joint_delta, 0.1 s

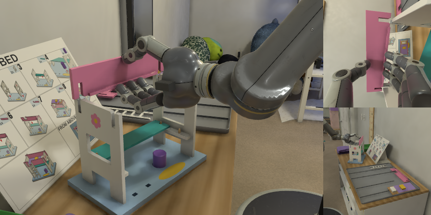R joints -85 74 -35 84 -77 74 -58, 586 385 242, 86 -50 -12, -10 5 -99, 35, tips 0 -30 176, 30 29 178, 0 28 178, -30 28 178. Torso joints 836. Base. Camera 415 998 429, 16 -91 -39, -98 -18 1

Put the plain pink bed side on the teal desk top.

R501504501497500501502485t500525490i500487496m500487496r500487496
